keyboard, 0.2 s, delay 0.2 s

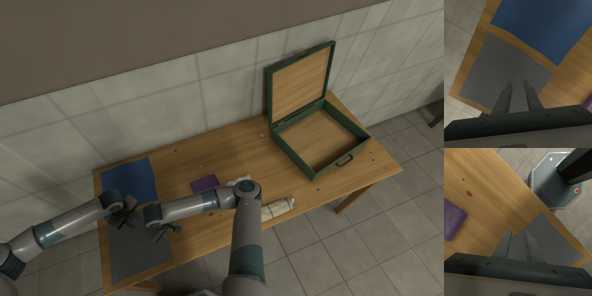R -275 1071 247, -1 100 0, -55 0 -83, 33. L -438 1071 295, 0 100 -2, 49 1 87, 33. Base. Camera 1168, -3 84 54, 100 4 0

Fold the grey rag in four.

R> a13 f4 w19 q8 L> a21 f3 w1 q7
